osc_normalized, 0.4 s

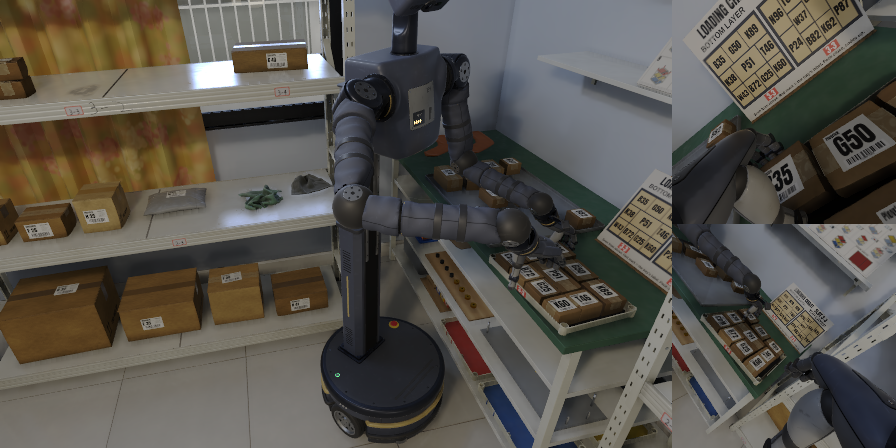R 559 -194 296, 3 13 -99, 23 96 14, 96, tips 15 -12 123, 21 106 124, 4 106 125, -13 107 122, -28 104 102. L 493 313 52, 0 0 -100, -52 -85 0, 68, tips 14 -3 124, 21 -86 125, 4 -87 125, -12 -87 122, -27 -86 109. Base. Camera 806 -1077 940, -60 61 -52, 73 68 -4

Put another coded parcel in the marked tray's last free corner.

[0.000, 0.000, 0.000, 0.000, 0.000, 0.000, -1.00, 0.000, 0.000, 0.000, 0.000, 0.000, 0.000, 0.000, 0.000, 0.000, 0.000, 0.000, 0.000, 0.000, 0.000, 0.000, 0.002, -0.001, -0.046, 0.000, 0.000, 0.000, -0.40, 0.003, 0.107, 0.000, 0.000, -0.057, 0.000, 0.000, -0.031, 0.001, 0.002, -0.013, 0.000, 0.000, -0.014, -0.002, 0.000, 0.000, 0.000]
